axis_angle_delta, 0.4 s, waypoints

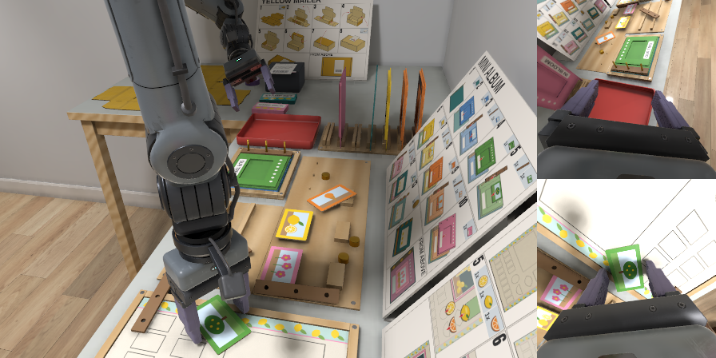R 27 -491 20, 0 0 -100, -98 -22 0, 66. L 324 57 107, -14 -82 -55, -82 41 -40, 94. Base. Camera -50 -876 463, 34 79 -52, 90 -43 -5

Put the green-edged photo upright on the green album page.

right position: 0.0 0.0 -0.6; rotation: 0.65 0.47 -0.60 0.2; gripper: 6.3
left position: 0.0 0.0 0.0
base: 0.0 0.0 0.0
